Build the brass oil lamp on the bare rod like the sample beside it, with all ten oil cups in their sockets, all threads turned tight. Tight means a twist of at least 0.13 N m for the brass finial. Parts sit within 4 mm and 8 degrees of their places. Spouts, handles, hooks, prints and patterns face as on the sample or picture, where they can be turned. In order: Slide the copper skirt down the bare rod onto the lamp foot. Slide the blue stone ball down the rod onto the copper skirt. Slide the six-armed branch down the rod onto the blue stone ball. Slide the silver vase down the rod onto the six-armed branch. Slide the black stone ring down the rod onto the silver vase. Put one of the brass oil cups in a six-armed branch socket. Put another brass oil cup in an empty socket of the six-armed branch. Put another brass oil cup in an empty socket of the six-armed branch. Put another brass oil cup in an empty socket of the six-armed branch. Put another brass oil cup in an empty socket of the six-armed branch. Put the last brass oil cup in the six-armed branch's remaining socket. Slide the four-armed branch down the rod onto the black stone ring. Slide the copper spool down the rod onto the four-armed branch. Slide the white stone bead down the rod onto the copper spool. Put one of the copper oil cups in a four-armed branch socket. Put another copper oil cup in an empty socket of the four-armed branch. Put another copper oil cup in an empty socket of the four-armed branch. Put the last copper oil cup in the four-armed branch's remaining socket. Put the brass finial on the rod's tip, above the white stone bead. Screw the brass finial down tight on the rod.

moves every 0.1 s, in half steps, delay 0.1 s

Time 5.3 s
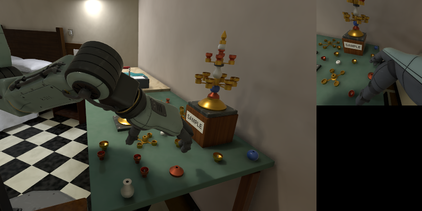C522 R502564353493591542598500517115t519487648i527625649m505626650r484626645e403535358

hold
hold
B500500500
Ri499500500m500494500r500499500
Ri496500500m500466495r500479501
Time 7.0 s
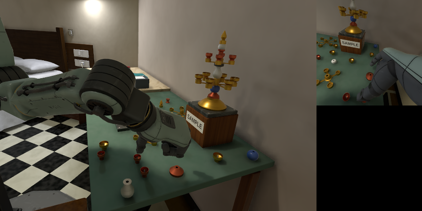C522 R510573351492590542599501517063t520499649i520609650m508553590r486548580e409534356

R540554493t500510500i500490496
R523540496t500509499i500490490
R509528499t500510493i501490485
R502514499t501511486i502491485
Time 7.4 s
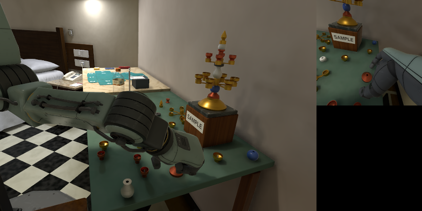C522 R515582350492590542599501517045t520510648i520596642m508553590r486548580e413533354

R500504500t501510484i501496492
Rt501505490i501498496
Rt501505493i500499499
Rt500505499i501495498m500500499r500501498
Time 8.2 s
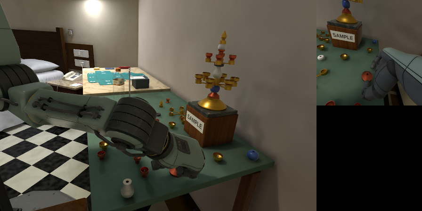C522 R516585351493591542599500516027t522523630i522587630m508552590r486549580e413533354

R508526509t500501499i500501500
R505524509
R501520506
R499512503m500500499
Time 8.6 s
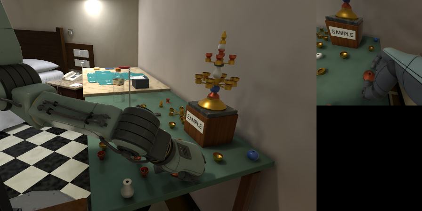C522 R517590353493591542599500517027t522524629i522588630m508553590r486549580e414532354

hold
hold
Rt500502500i500499500
Rt500505500i500495500
hold
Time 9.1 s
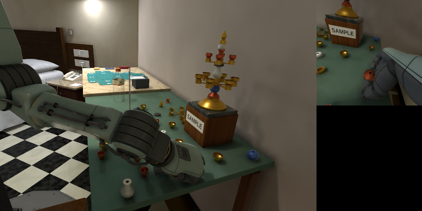C522 R517591353493591542599500516025t522525629i522587630m508553589r486549580e414532355

Rt500504500i500495501
Ri500495501
Rt500499499i500498499r500500499
Rt501505497i501493496m500500497r500500497
Rt501512495i502489494m500500496r500500496
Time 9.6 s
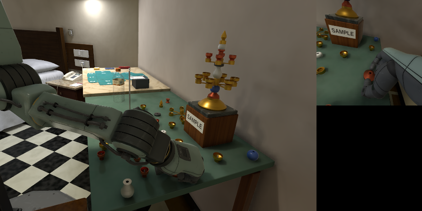C522 R517591353493591542599500516020t522528629i523582631m508553589r486549580e414532355

Rt501514495i502487494m500500496
Rt501515495i503485494m500500496r500500497
Rm500500496r500500497
Rm500500496r500500497
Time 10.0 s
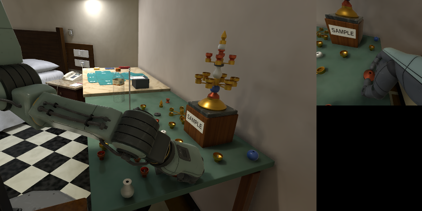C522 R517591353493591542599500516020t523529629i523583630m508553583r486549575e414532355

R500498500m500500496r500501497
R495486508m500500496r500501497
R491470520499498498500
R480450537499494498500m500501497r500501497
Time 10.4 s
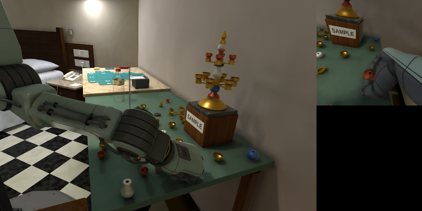C522 R517590354493591542599500516020t523528629i524582631m508553579r486550572e413533355

R470436555500490500500
R463432566501490502500
R461432572501490502500r500501498
R461432575503490501500
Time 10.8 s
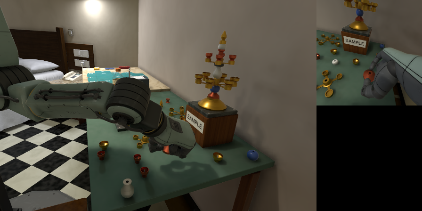C522 R511577365491591541598500522020t523528629i524582631m508554576r486551569e407535359

R460432573503490501500
R460434573501490502500
R460434573501490502500
R460432573503490501500
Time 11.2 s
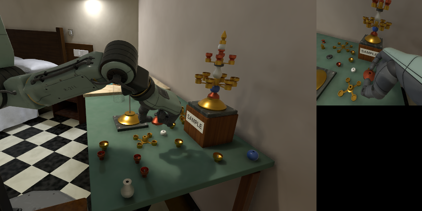C522 R500560383488591539596500529020t523528629i524582631m508554576r486552567e399536364

R460432573503490501500
R460432573503490501500
R458432574501490502500
R457434572501488502500
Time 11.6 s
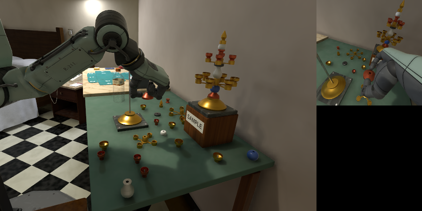C522 R492547397486591539594500535020t523528629i524582630m508554576r486552567e397536366

R457434572503488501500
R456436575503490501500
R457442577501488502500
R459454571501488502500
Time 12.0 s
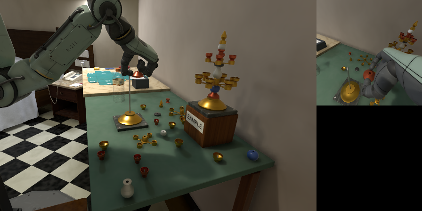C522 R482533413483591538591500542020t523528630i524582630m508554576r486552567e399536368

R463470564503492501500
R474492543503494501500
R486508523
R495510508500498500500
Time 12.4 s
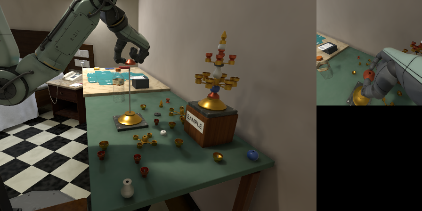C522 R473527426480591537588500548020t523528630i524582630m508554576r486552567e400536370

hold
hold
hold
R502506499501500502500
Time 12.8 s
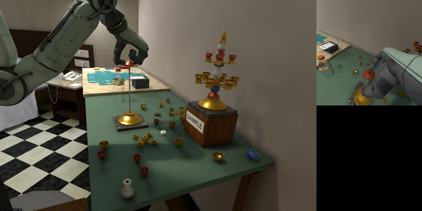C522 R473528427480591537587500549020t523528630i524582630m508554576r486552567e399536370

R502514499500500504500
R502518499
R502522499
R500540500
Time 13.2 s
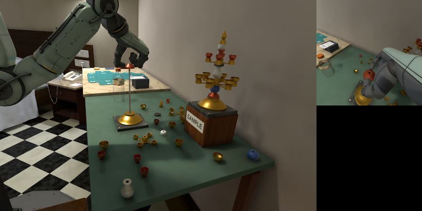C522 R473532427478590537587502549020t523528630i524582630m508554576r486552567e399536370

R500560500
R500578500
R500584500
R500586500
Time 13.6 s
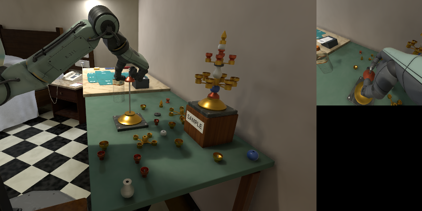C522 R473546427477590537587502549020t523528630i524582630m508554576r486552567e391537367

R500586500
R500586500
R500584500
R500574500
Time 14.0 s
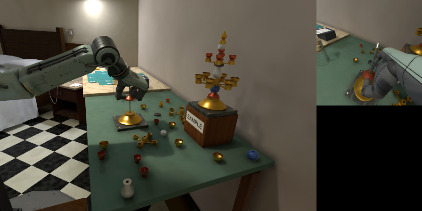C522 R473566427477590537587502549020t523528630i524582630m508554576r486552567e382537365

R500564500
R500544500
R500524500
R500510500
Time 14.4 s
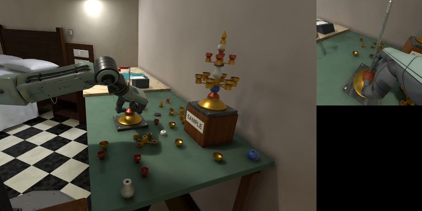C522 R473578427478590537587502549020t523528630i524582630m508554576r486552567e379536364

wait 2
Rt500508497i501493497
Rt499500500i500499500
Rt500499500i500501500
hold
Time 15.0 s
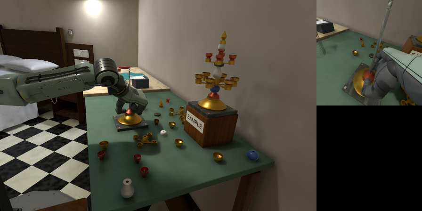C522 R473579426478590537587502549020t523528630i524582631m508554576r486552567e379536364

Rt500498500i500502500
Rt500496500i499505500m500499505r500498505
R500500500i499505500m500498509r500497508
Rt499499499m500498509r500498509
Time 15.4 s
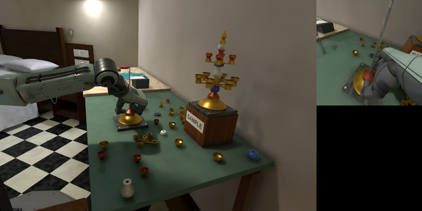C522 R473579427478590537587502549025t523525630i523586631m508553579r486550570e379536364

Rm500500507r500499507
Rm500501505
R500492500r500500502
R500478500r500500501
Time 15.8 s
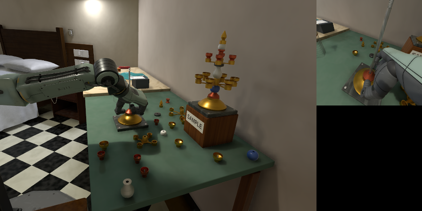C522 R473578427478590537587502549026t522525629i523588631m508552589r486548579e379536364

R500468500
R500466500
R500474500
hold
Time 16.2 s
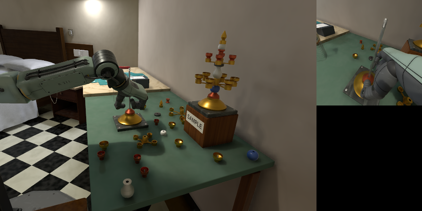C522 R473572427478590537587501549026t522525629i523588631m508553589r486548579e380536364

hold
hold
Rt500499501i499501502
Rt501494509i498509511
Rt501481518i497522518
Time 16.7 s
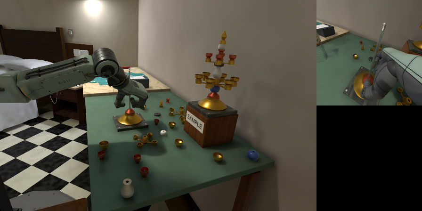C522 R473571427478590537587502549030t522523632i521591635m508553589r486548579e380536365

Rt500470517i498529514
Rt497471509i500521506
Rt497483501
Rt498493499i501505499
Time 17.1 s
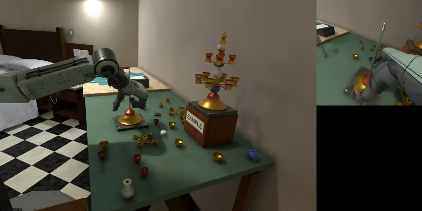C522 R473571427478590537587502549079t520489648i520622650m508553589r486548579e380536365

hold
Ri500503499
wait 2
R508492490500504500500t500507501i500496501
R519484477501510502500t500511501i500492501
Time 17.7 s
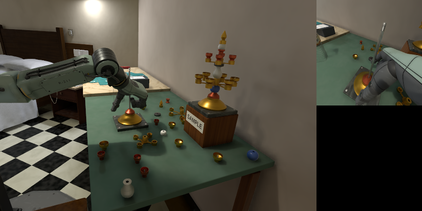C522 R474571426478590537588502548082t520488648i520625649m508553589r486548579e380536365

R537484460503516501500t499512501i499491501
R555488444504522500500t499511500i499493499
R566494435504526500500t500510500i500497498
R570496433502528499500t500511500i500498498
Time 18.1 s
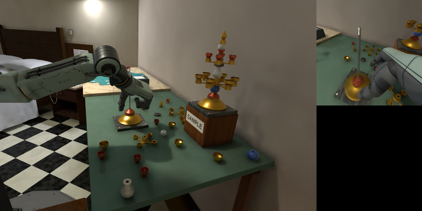C522 R483568417483589542593501536059t519503649i519610652m508553589r486548579e384537366

R571498432502528499500t500511500i500497499
R570500430503528498500t500510500i500493500
R570502430503528498500t500507500i500490500
R570502430501528497500t500502500i500489500
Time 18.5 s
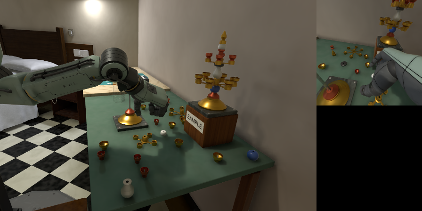C522 R498568404491588547598500518045t519515649i519606650m508553589r486548579e389537367

R570500430501528497500t500501500i500495500
R571500432503528498500t500501500i500495500
R573502435503528498500
R574504440501528497500t501510499i501489499m500500498r500500498
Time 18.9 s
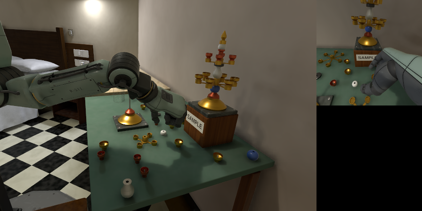C522 R516568387504586550600499495037t519518649i519595650m508553589r486548579e401536365

R579506446501528497500t500500499i500499500m500500501r500500501
R585506452503528498500t500498500m500500501
R589508461503528498500
R591508469502528499500
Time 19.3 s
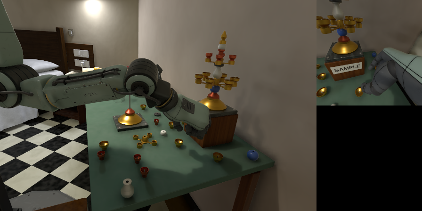C522 R532569376513585551597499477033t520520648i520592650m508553589r486548580e410534363

R594510479502526499500
R596512485502524499500
R596512489502522499500
R595512492503520498500
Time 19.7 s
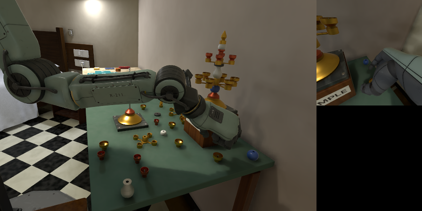C522 R553571371523584550591500459035t519518649i520593650m508553590r486548580e426529362

R589516496502520496500
R578520498501520497500
R557520501499516498500
R533516504499510498500
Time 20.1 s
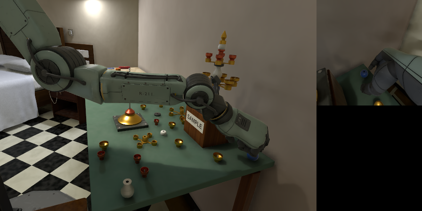C522 R574575369531582548583500445035t519519649i520593650m508553590r486548580e445519362

R512510505
R503502501500502500500
hold
hold
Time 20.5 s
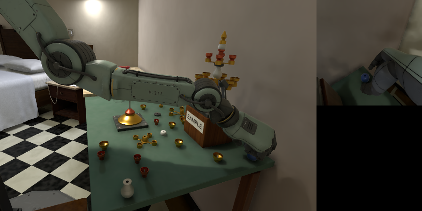C522 R577577369533582547581500442035t519519649i520593650m508553590r486548580e447517362

R507512503t500502500i500498500
R515522505t500506500i500495500
R517528506i500495500
R515528505t500505500i500495500
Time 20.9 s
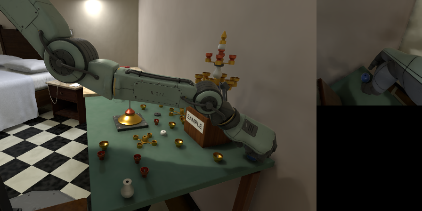C522 R579580370533582547581500442030t520522649i520590650m508553590r486548580e451514363

R509528507t500504500i500495500
R505522504t500504500i500495500
R502512503t500504500i500495500
Rt500504500i500495500
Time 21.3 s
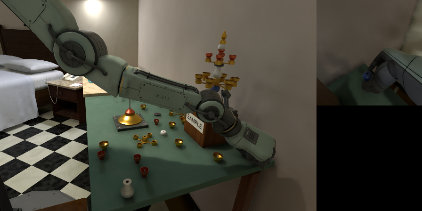C522 R581586371533582547581500442022t520527649i520585650m508553590r486548580e455511363

Rt500504500i501495500
Rt500505500i501494500
Rt500503499i500496499
Rt500510497i501490497m500500497r500500497
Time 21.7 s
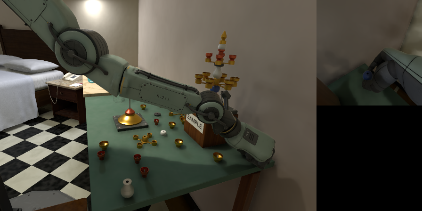C522 R581586371533582547581500442017t520530649i521581651m508553590r486548580e455511363

Rt501517495i502484495m500500496r500500496
Rt502519495i503482495
Rt502519495m500500496r500500496
Rm500500496
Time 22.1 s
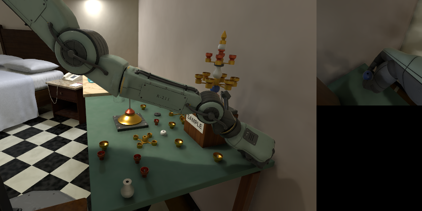C522 R581586371533582546581500442015t520531648i521579650m508553586r486548576e455511363

R499498498m500500496r500500497
R495486499502498499500i502482495m500500496r500501497
R486472499502494499500
R471460499502488499500m500500496r500501497
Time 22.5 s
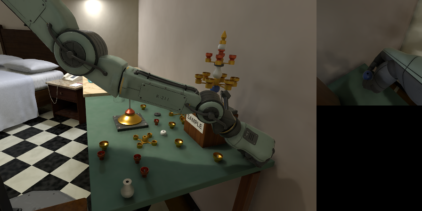C522 R580584371533582547582500443015t520531648i520579650m508553580r486549572e452514362

R460454498502486499500
R453452500502484499500m500501497r500501497
R445448502502482499500
R438444502503480501500
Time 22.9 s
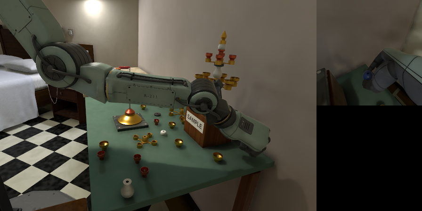C522 R571574371528581551588500452016t520531648i520579650m508554576r486550569e440522361

R430440504503478501500
R425438510503476501500
R421440517503476501500
R420440522501476502500
